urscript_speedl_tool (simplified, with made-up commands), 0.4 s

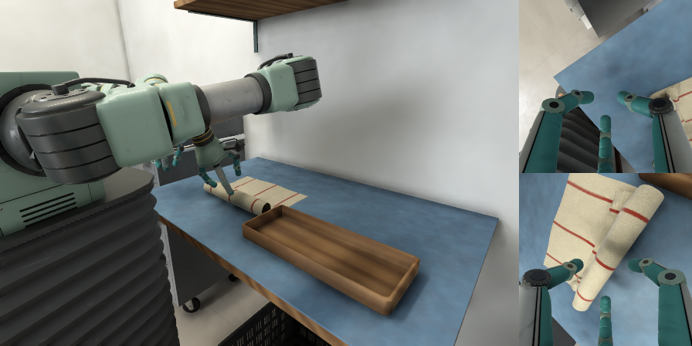R -103 292 753, 30 91 30, -66 42 -62, 74, tips 0 -45 147, 39 23 146, -39 22 146. L -313 268 865, 0 100 0, 72 0 69, 40, tips 0 28 146, 24 -14 146, -24 -14 146. Base. Camera 368, -1 33 94, 100 3 0

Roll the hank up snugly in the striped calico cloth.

right: speedl(in_tool([0.004, -0.040, 0.062, 0.00, 0.02, -0.01]), a=5)
right: rq_move(123)
right: set_thumb([0.000, 0.000, 0.000])
right: set_index([0.000, 0.000, 0.000])
right: set_middle([0.000, 0.000, 0.000])
left: speedl(in_tool([0.000, 0.000, 0.000, 0.00, 0.00, 0.00]), a=5)
left: rq_move(184)
left: set_thumb([0.000, 0.000, 0.000])
left: set_index([0.000, 0.000, 0.000])
left: set_middle([0.000, 0.000, 0.000])
set_base([0.000, 0.000, 0.000])
